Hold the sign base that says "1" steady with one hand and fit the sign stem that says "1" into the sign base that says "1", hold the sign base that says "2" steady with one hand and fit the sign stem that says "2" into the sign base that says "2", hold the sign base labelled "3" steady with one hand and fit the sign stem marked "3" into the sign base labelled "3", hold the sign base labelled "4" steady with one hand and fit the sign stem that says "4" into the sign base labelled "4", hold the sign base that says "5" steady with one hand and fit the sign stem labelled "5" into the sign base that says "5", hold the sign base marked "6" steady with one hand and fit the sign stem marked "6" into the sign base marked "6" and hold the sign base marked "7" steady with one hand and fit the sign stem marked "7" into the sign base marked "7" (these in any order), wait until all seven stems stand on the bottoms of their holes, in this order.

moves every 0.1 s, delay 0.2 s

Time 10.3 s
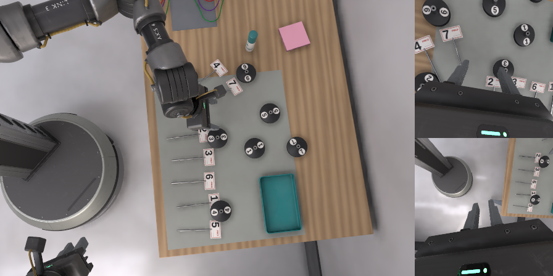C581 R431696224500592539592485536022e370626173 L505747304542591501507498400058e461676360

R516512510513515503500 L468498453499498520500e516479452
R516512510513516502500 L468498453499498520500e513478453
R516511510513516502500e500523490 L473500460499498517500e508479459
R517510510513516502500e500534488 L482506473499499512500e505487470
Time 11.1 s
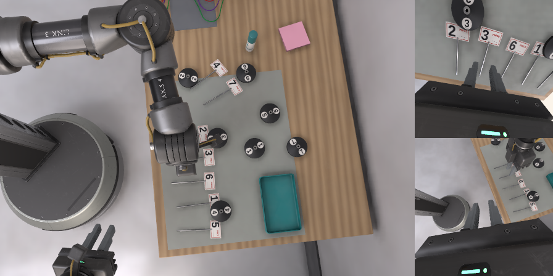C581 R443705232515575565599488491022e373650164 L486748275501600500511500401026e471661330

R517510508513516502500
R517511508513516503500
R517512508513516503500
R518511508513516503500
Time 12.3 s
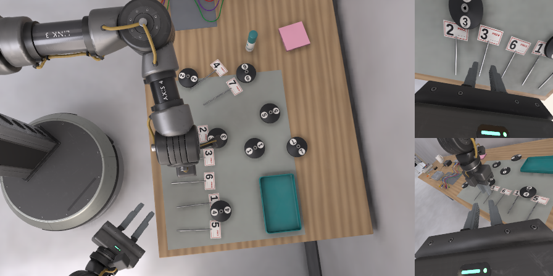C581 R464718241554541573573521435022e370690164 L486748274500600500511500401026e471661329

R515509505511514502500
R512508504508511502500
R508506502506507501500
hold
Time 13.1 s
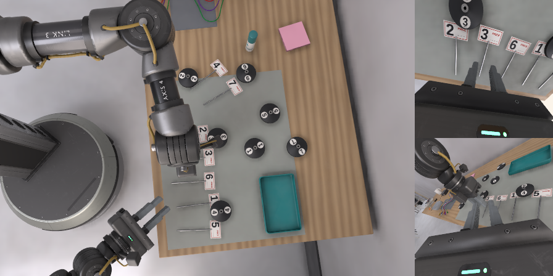C581 R473724245570529565553539425022e368705172 L486748274500600500511500401026e471661329

hold
R500500500 L500501500500500500494
L499503500
L499505500500501500500e500500499
L499506500e501498501
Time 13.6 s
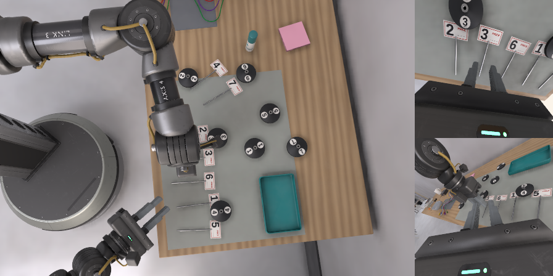C581 R473724245571530564552539424022e368705172 L486749274500600500511500401026e471661329

L499506500500501500500e501498501
L499506501500501500500e500499499
L499506501500502500500e500499499
L500506501500501500497
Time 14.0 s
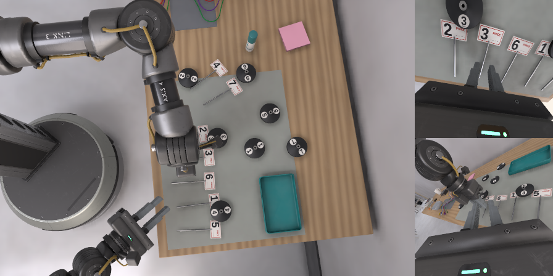C581 R473724245571530564553539425022e368705172 L485751274500600500510500400020e471661329

L500506500
L500506500500500500500
L499505500
L499505500
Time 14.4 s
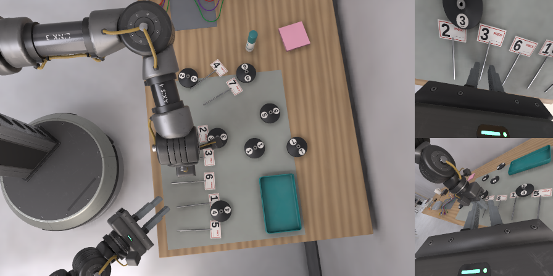C581 R473724245571530564553539424022e368705172 L485753275500600500509500400020e471661329

L500505501
L500506501
L500506500
L500505500
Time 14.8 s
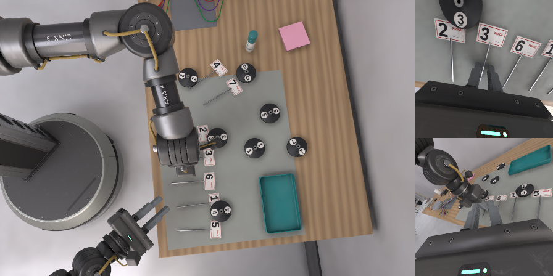C581 R473724245571530564553539425022e368705172 L485756275500600500508500400017e471662328

L500500500
hold
hold
hold
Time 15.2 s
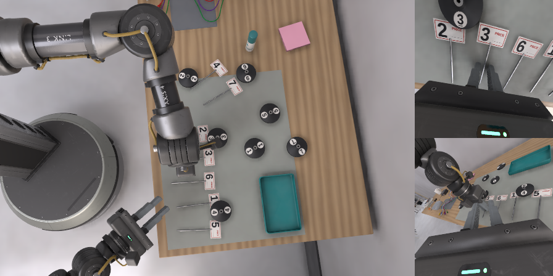C581 R473724245571530564553539424022e368705172 L485756275500600500508500400017e471663328

hold
hold
L500500500500500500483
hold
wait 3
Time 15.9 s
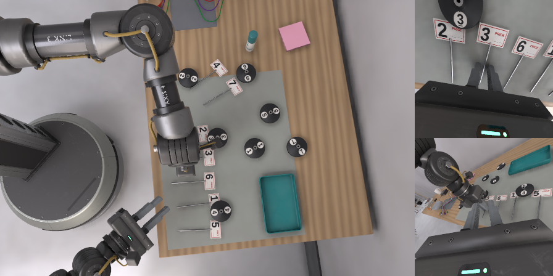C581 R473724245571530564553539425022e368705172 L485756275500600500508500400014e471663328

hold
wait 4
L499489499
L499480497499501499500e499486501
L499478494495504496500e498486510
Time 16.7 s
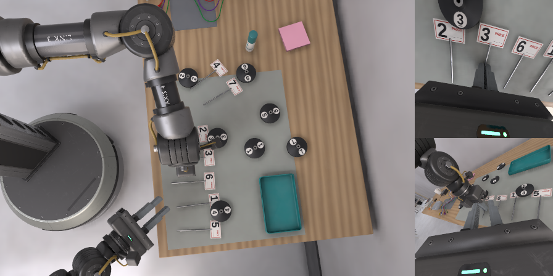C581 R473724245571530564553539425022e368705172 L485756275500600500508500400003e471663328

L498486493491507493500e497493522
L499492493488509491500e495499529
Re500500500 L500494493486510490500
L500495492486511490500
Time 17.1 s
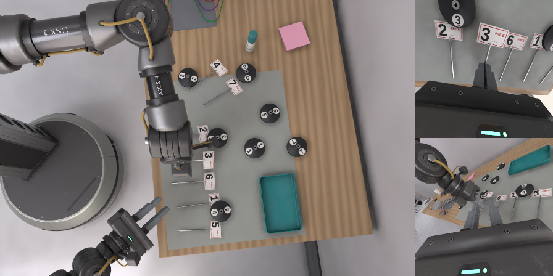C581 R473724244571529564553539425022e368705172 L485749273506600492502492400003e471659332

L499493491486511490500
L498495491487510490500
L498494491486510490500
L499494491486510490500
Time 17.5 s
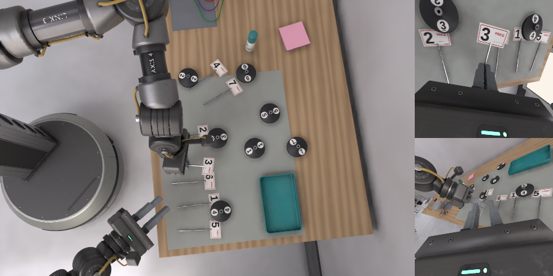C581 R473724245570530564553539425022e368705172 L485747270517595473485475404003e468659344

L498494491486511490500
L497494491486511489500
L497493491486511489500
L498493491486510490500
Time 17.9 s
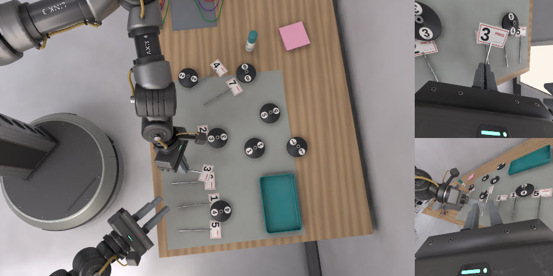C581 R473724245571530564553539425022e368705172 L484745266524585454468462413003e464663355

L498493491486510490500
L497494491486510490500
L496494491486511489500
L496493491486511490500
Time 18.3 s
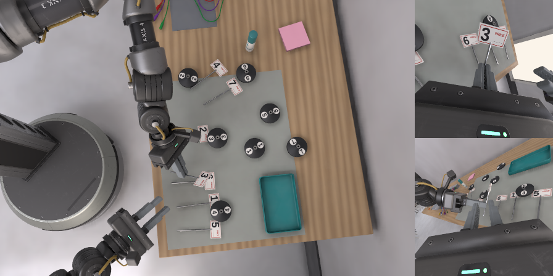C581 R473724245571530564553539425022e368705172 L483743262528572436451453426003e460668364

L496493492486511490500
L496493492486511490500
L495493492486511489500
L496492492486510489500
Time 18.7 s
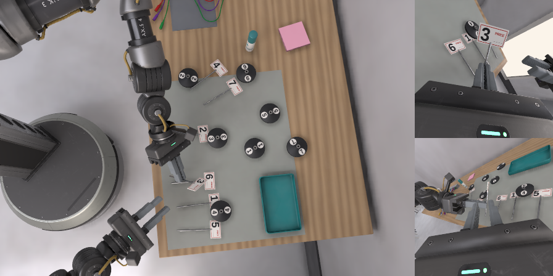C581 R473724245571530564553539425022e368705172 L482740259526555420434450444003e456672370

L495492492486510490500
L495493493486510490500
R501500501 L495493494487510491500
R506502506 L496495495490508492500
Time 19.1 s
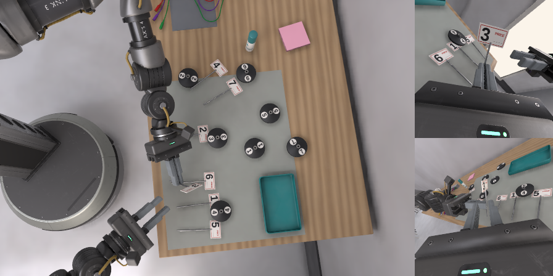C581 R473724245571530564553539424022e368705172 L480737256521536409421451463003e455676370

R513505512 L497496496493505494500
R519507517 L498498498496503497500
R521508519 L499499499498501499500
R519507518
